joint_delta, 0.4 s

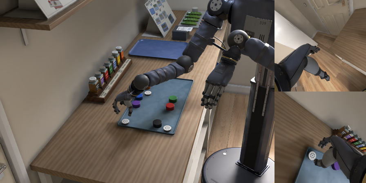R joints 33 12 -4 68 -22 -86 68, 619 -395 927, 0 0 -100, 33 -95 1, 50, tips 15 14 124, 23 79 125, 7 80 125, -10 40 66, -21 39 59. L joints 76 29 -63 107 48 -98 64, 565 85 1205, 0 0 -100, -100 0 0, 96, tips 15 12 123, 21 -106 124, 4 -106 125, -13 -107 122, -28 -104 102. Torso joints 847. Base. Camera 1422 618 1882, -56 -63 -54, -71 70 -7

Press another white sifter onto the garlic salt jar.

R500503480493511500520499t500500500i500500500r500500500l500500500 B500500500
